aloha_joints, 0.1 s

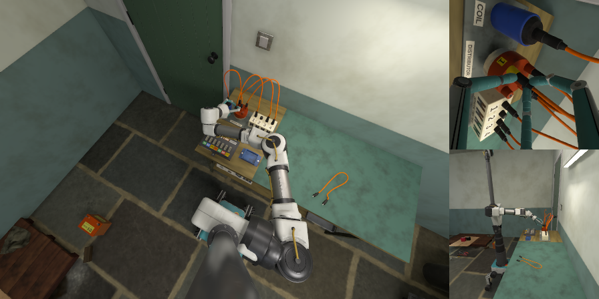R joints 85 -22 -114 71 43 -89 121, 640 272 141, 76 -17 -62, 59 -19 78, 19, tips 0 -20 199, 10 11 198, -8 10 196. Torso joints 391. Base. Camera 36 24 1070, 32 17 -93, 47 -88 0
[1.478, -0.386, -1.983, 1.239, 0.747, -1.550, 2.105, 0.11, 0.000, -0.020, 0.199, 0.010, 0.011, 0.198, -0.008, 0.010, 0.196, 0.391, 0.000, 0.000, 0.000]

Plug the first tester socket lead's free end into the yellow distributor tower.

[1.496, -0.374, -1.958, 1.241, 0.767, -1.548, 2.077, 0.06, 0.000, -0.019, 0.200, -0.007, -0.002, 0.191, 0.008, -0.002, 0.190, 0.390, 0.000, 0.000, 0.000]
